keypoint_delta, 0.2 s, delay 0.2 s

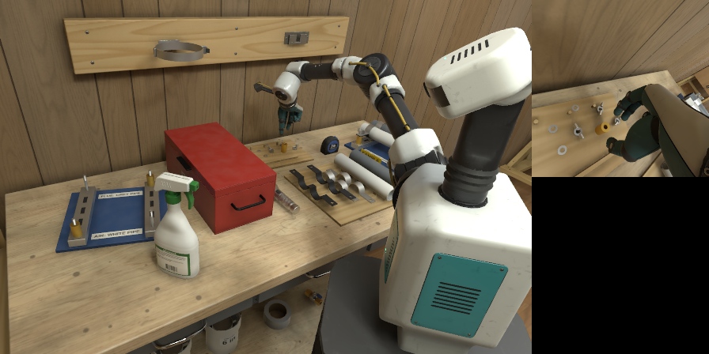R 112 549 1225, -2 100 3, 35 -2 94, 36, tips 15 21 124, 24 72 125, 6 72 125, -10 40 66, -22 39 60. Base. Camera 666, 4 53 85, 100 -8 0

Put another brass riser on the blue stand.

R506552525502498492508501490t500501500i500500500m500499500r500500500l500500500 B500500500
